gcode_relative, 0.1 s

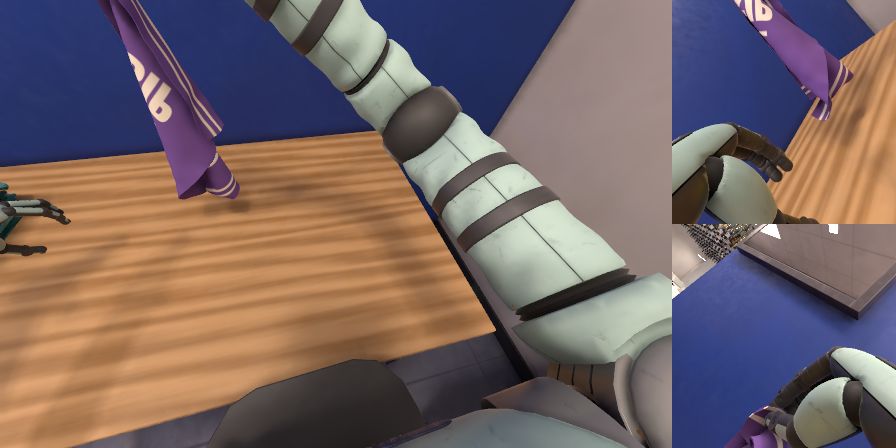R 595 145 1293, 52 42 -75, 58 47 66, 0, tips 13 36 102, 16 47 104, 3 47 104. L 501 398 975, 29 -24 -93, -72 59 -37, 45, tips 12 -11 105, 18 -68 105, 3 -69 105. Base. Head -15 45. Camera 147 -19 1339, 57 -18 -80, -26 -97 4

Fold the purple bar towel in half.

T2 G91 G1 X0.0 Y0.0 Z0.0 A0.0 B0.0 C0.0 S45.6
